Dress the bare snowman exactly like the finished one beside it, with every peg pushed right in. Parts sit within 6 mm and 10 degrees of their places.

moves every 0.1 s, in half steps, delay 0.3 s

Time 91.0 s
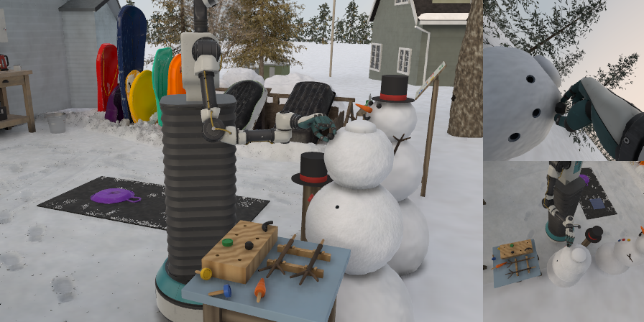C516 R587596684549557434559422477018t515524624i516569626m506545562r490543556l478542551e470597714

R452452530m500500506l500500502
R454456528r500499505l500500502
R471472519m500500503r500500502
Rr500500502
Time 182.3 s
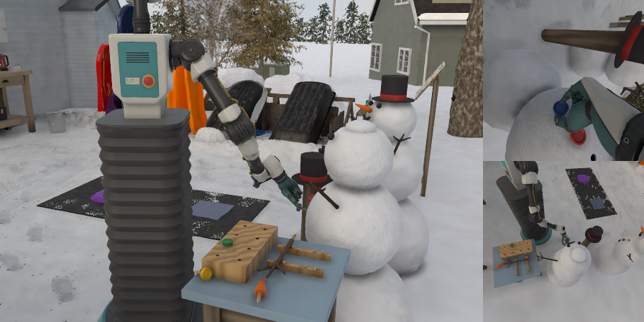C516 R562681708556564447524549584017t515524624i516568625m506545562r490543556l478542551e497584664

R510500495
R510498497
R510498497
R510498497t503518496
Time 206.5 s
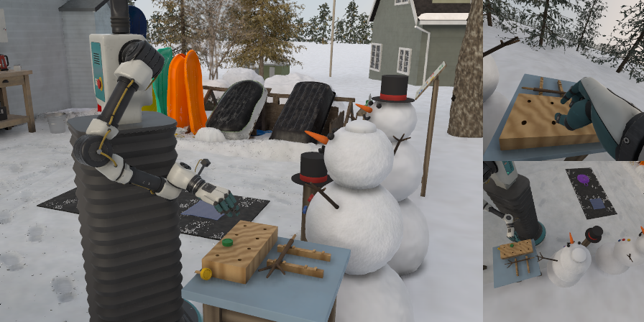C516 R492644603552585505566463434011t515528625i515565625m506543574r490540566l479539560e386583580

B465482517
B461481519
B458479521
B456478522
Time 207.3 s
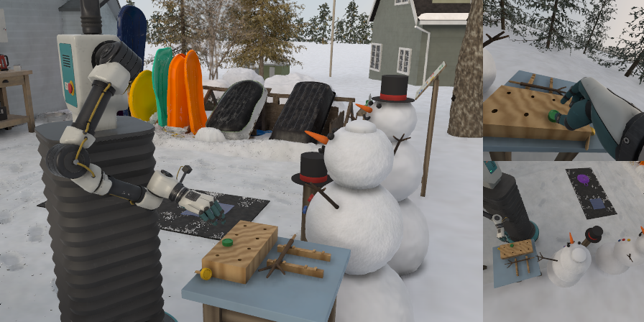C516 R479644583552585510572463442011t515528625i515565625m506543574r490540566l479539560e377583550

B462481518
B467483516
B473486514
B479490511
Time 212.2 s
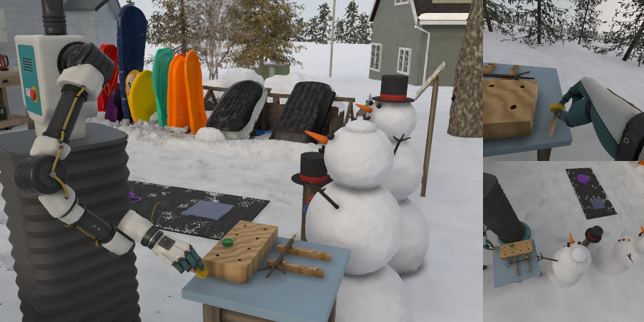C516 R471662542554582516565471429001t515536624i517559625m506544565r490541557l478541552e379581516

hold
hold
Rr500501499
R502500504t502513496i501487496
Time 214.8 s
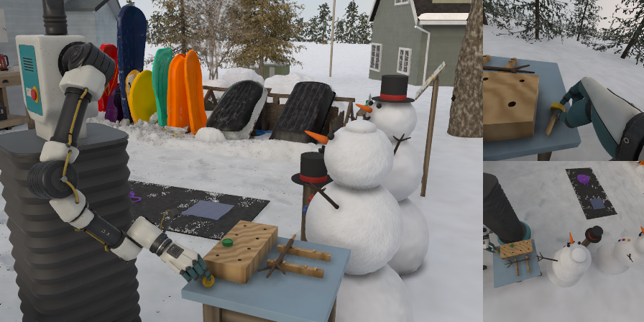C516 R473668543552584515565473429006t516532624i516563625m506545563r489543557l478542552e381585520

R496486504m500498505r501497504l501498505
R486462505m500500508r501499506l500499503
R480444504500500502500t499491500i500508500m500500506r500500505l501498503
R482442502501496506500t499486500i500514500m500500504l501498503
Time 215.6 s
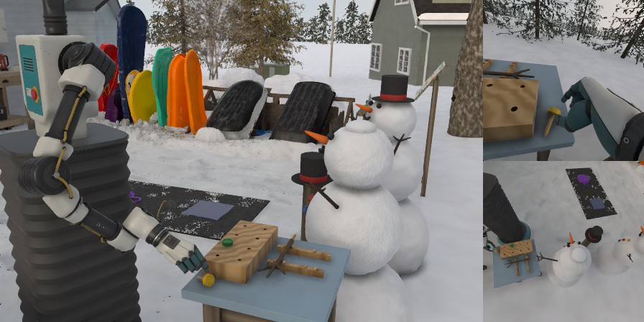C516 R469658543548586517568476431028t515517624i515578626m507543572r490540564l479538558e378578513

R524498502503470530500
R522500502503468530500
R522498504504468528500
R524498500504468528500
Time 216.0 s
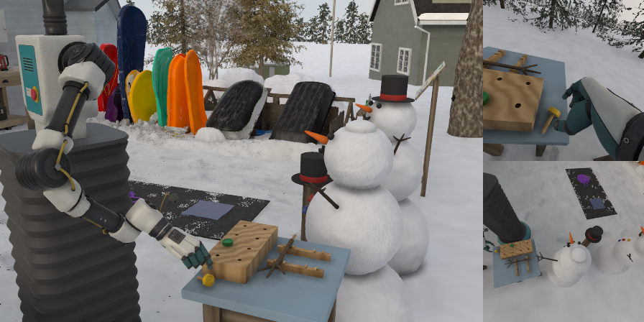C516 R471658543531591525581488442032t515514624i515579626m507544574r490540566l478539559e386571504

R526498500502470528500
R526498500502468528500
R526500498502468526500
R526500494504470524500
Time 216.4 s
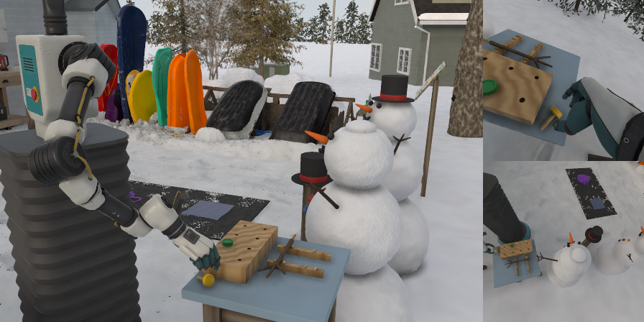C516 R475658544507594532592506461032t515514624i515579626m507544574r490540566l479539559e400563497

R524500494504472520500
R522500494504474518500
R517500492503474514500
R515502493505476512500
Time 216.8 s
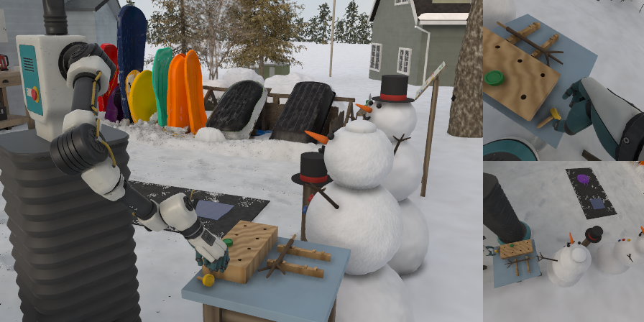C516 R480659543482592534596524484032t515514624i515579626m507544574r490540566l479539559e414556495

R511502493507476509500
R507502493507478507500
R503502492506480505500
R501502494506480505500
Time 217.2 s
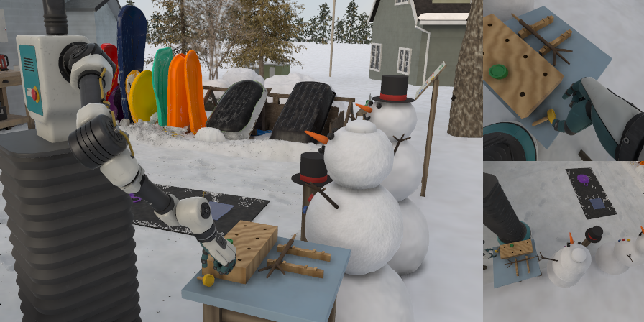C516 R482660541469589533595533500032t515514624i515579626m507544574r490540566l479539559e422553496

R499502494506480503500
R498500496508480501500
R496498496508480501500
R496496498510480499500
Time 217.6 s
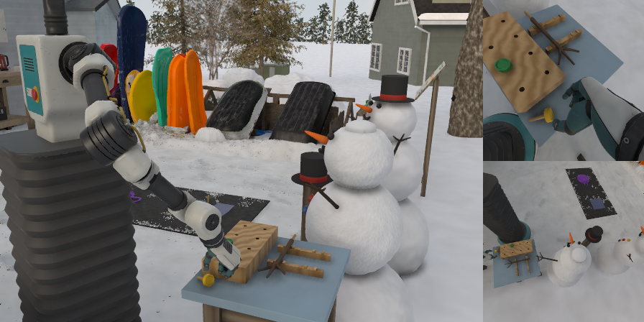C516 R483661539462587533593535513032t515514624i515579626m507544574r490540566l479539559e428551498

R494494501510478497500
R492494501512478497500
R494490503514478497500
R494486505520476494500
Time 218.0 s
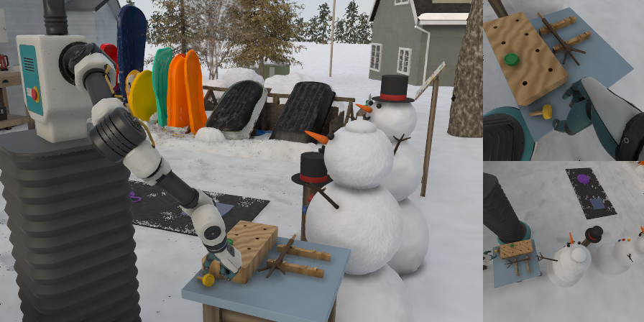C516 R482661538458585533590534527032t515514624i515579626m507544574r490540566l479539559e432550499

R495484506521476492500
R495480506527474488500
R495480506529474487500
R494478505529476485500
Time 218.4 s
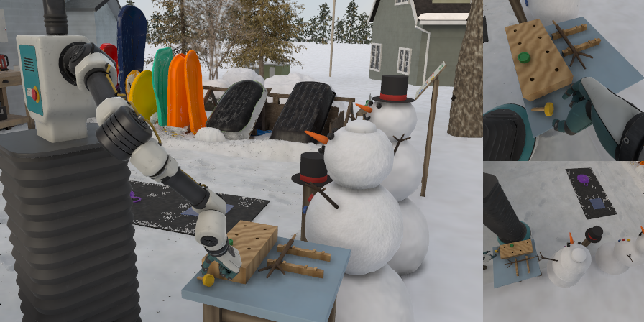C516 R481660538456583535586527544032t515514624i515579626m507544574r490540566l479539559e434550500

R495480506525478486500
R496482504521484488500
R497486506515488491500
R498490504
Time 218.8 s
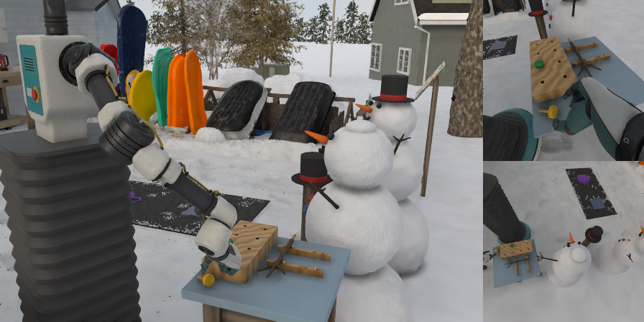C516 R480656539457579543579510561032t515514624i515579626m507544574r490540566l479539559e434555503

hold
R498496502500500500500
hold
hold
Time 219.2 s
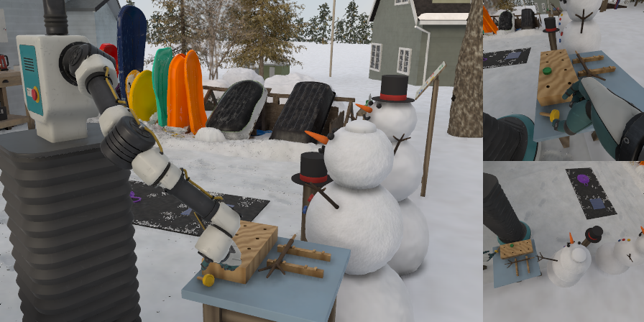C516 R480654539458578547575500567032t515514624i515579626m507544574r490540566l479539559e434556504

hold
hold
hold
R498496500
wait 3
R495520508
R489546515
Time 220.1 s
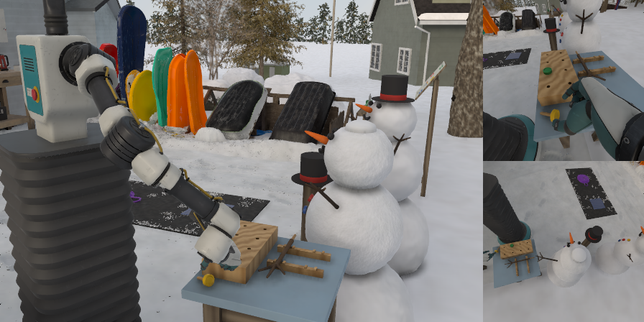C516 R480654539458578547575500567032t515514624i515579626m507544574r490540566l479539559e434556504

R484562521
R486562521t500505500i500495500
R488552519
R489538515t500505500i500494500
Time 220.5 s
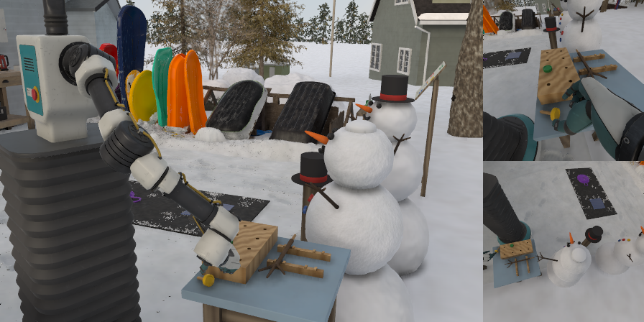C516 R479660540458577547575500567032t515514624i515579626m507544574r490540566l479539559e432565508

R493518509t500504500i500494500
R496508504t500504500i500494500
Rt500504500i500494500
Rt500504500i500494500
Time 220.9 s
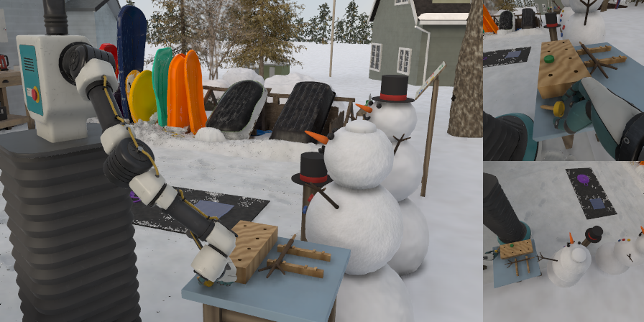C516 R476670543458577547575500567024t515519624i515574626m507544574r490540566l479539559e431573515

Rt500502499i500496499
Rt501509498i502490497m500500498r500500498l500500499
Rt501515496i502484495m500500497r500500497l501500497
Rt501518496i502483495m500500497
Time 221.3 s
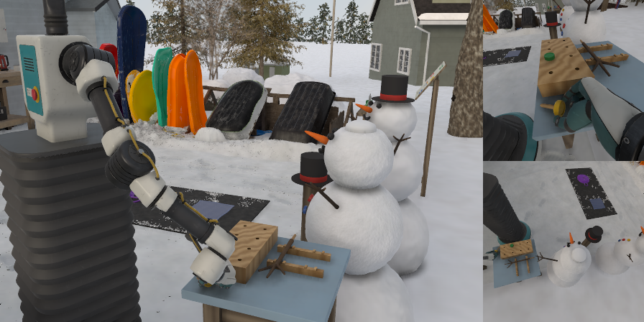C516 R476671543458578547575500567019t515522625i515569626m507544574r490540566l479539559e431573515

Rm500500497r500500497l501501497
R500482502m500500497r500500497
R500454502m500500497l500500498
R500434502498496498500m500500497r500500497l500500498
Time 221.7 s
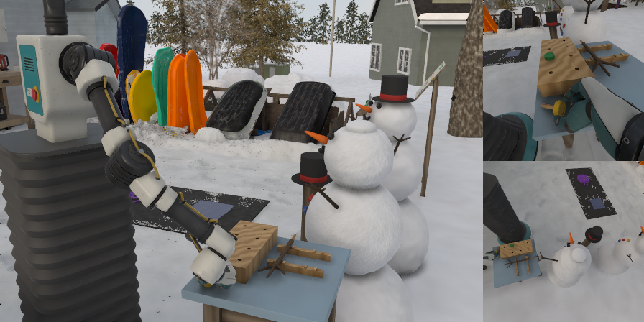C516 R476671543458578547575500567017t515523624i515567625m507544570r490540562l479540556e431573515

R500430504496490496500
R505442506493482493500m500500497r500501497l500501498
R509454509491472489500
R515462513489466487500m500500497r500501498l500501498
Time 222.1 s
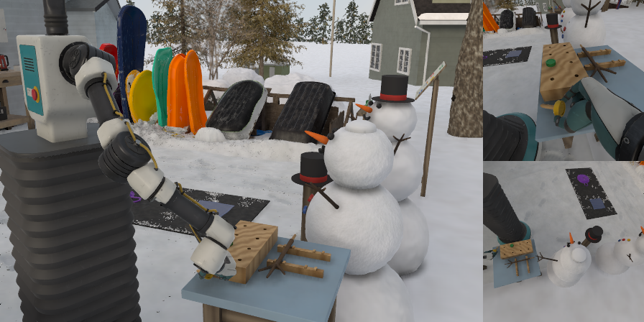C516 R476660543457579544572500570017t515523624i515567625m507544567r490540559l479540553e431563506

R519464514487464485500
R523464516486464483500
R526466520486464483500m500501499r499501499
R528468524488464481500
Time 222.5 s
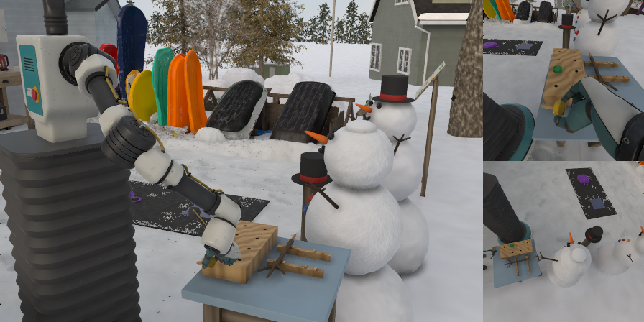C516 R479654544457585530557500582017t515523624i515567625m507544564r490541557l478541551e436555504

R528468528488466481500
R529470530488466479500
R529472532488466479500
R529476532488466479500
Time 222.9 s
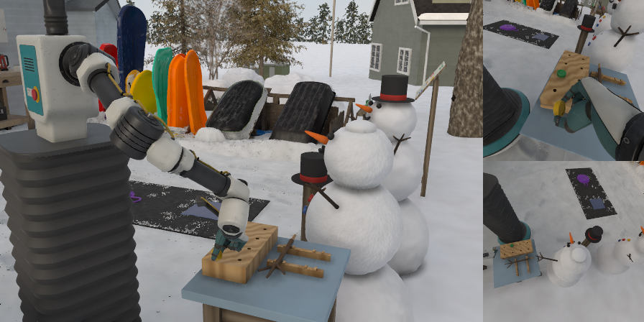C516 R485649547463592513536502593018t515523624i515567625m507545563r490542556l478541551e441550504

R529478534488468477500
R527480534490468477500
R527482534490468475500
R527486532490468475500
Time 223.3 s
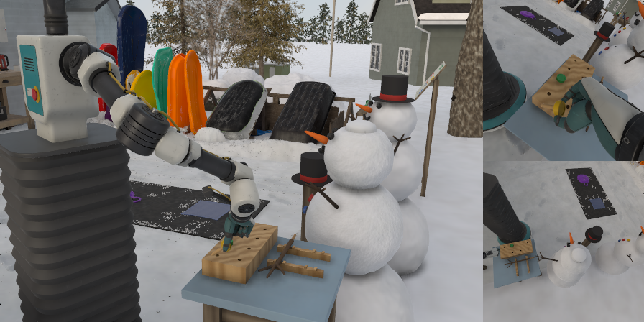C516 R491645552475597498515506599018t515523624i515567625m507545563r490542556l478541551e443549506

R525488530490470477500
R520490526492474479500
R518494521494480482500
R511496515497486486500
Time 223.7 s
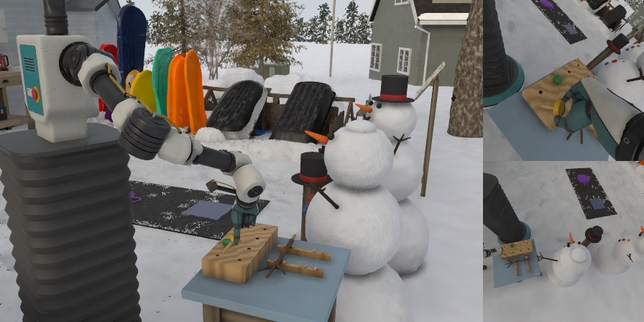C516 R498642559494599487493513599018t515523624i515567625m507545563r490542556l478541551e443554508

hold
R500496504
hold
hold
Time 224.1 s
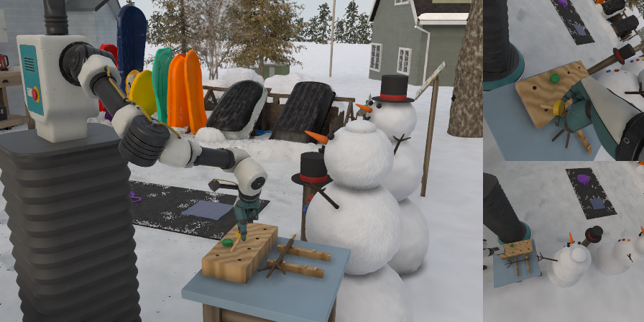C516 R500642561503599485486515598018t515523624i515567625m507545563r490542556l478541551e442557509

B502500501
B507500506
B514499512
B522499518
B529499523
B535500529
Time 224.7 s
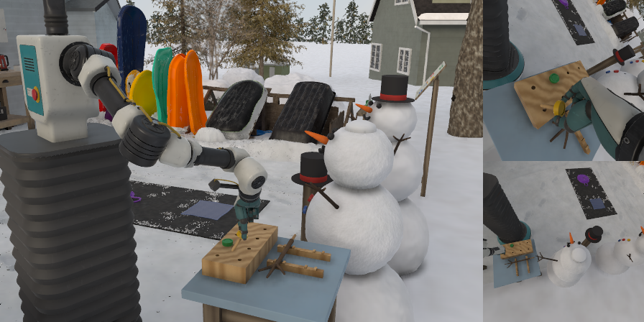C516 R502642563504599485485515598018t515523624i515567625m507545563r490542556l478541551e446557512

B540500533
R498498502498500500500 B545499537
B548499540
B550500542
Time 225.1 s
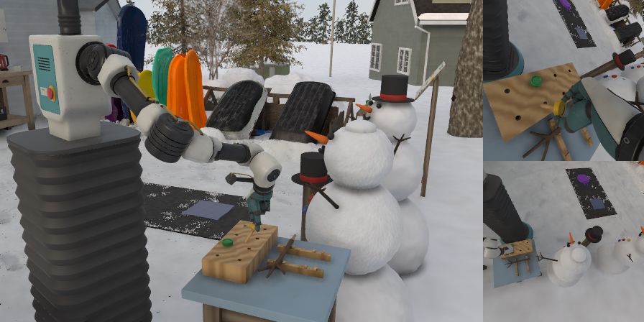C516 R516642586505599486476515596018t515523624i515567625m507545563r490542556l478541551e463557529

B551500543
B551499542
B551499542
R498496502 B547500539
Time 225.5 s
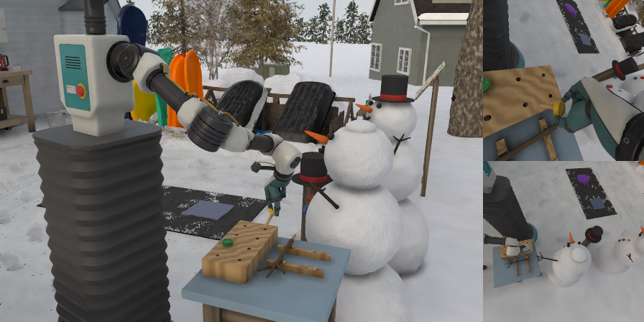C516 R533642619506599486465516592018t515523624i515567625m507545563r490542556l478541551e487557556

B544500536
B540499533
B534499528
B527500523
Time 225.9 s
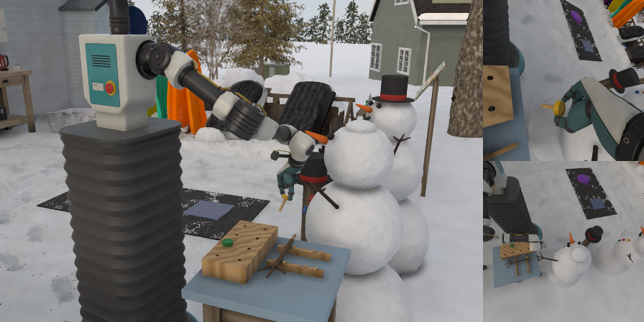C516 R545642653508599486454516587018t515523624i515567625m507545563r490542556l478541551e506557584

B520500517
B513499511
B506499505
hold
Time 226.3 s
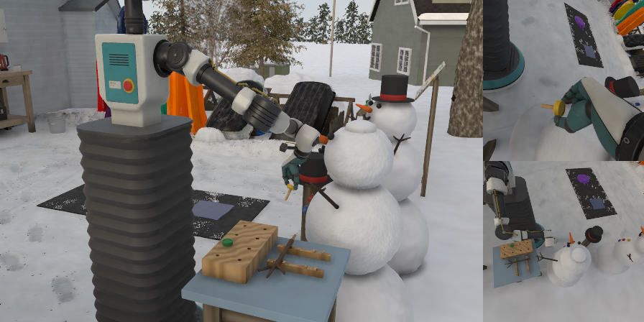C516 R550642674509599487448516584018t515523624i515567625m507545563r490542556l478541551e517557603

hold
hold
hold
hold
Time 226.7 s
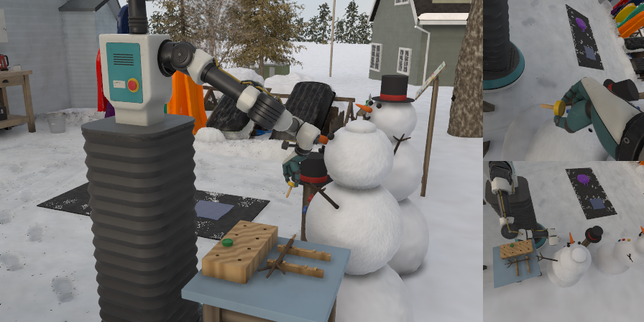C516 R550642676509599487447516583018t515523624i515567625m507545563r490542556l478541551e518557605

R503496512499492494500
R506496520501486486500
R511496529502478478500
R513496533502474474500
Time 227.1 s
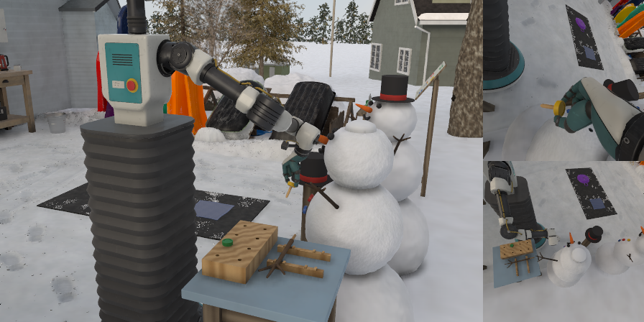C516 R550642676510599487446516583018t515523624i515567625m507545563r490542556l478541551e517558605

R517496537502472472500
R517498539502472472500
R519498538504472472500
R519498538504472472500
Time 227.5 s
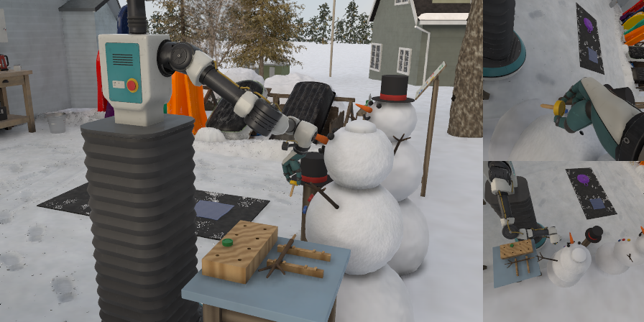C516 R553642681525596491438523575018t515523624i515567625m507545563r490542556l478541551e514565609

R521500536501472470500
R519500536501472470500
R519502534499472470500
R519502534500470472500
